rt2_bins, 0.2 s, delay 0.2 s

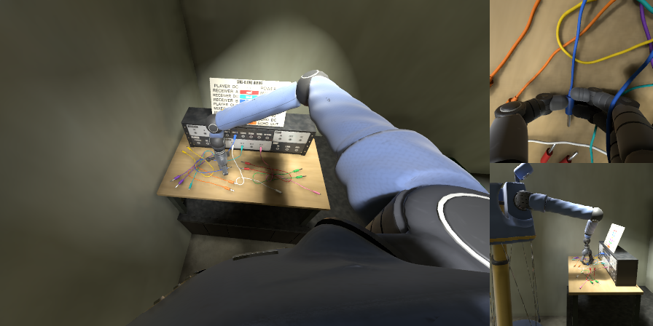R 727 -83 6, 2 -3 -100, 100 -1 2, 4, tips 0 -16 159, 15 8 160, -15 12 160. Head -19 53. Camera 127 -11 858, 57 -20 -80, -32 -95 1

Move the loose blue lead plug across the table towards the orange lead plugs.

0 128 128 128 128 128 128 186 128 127 128 128 131 128 128 132 128 128 128
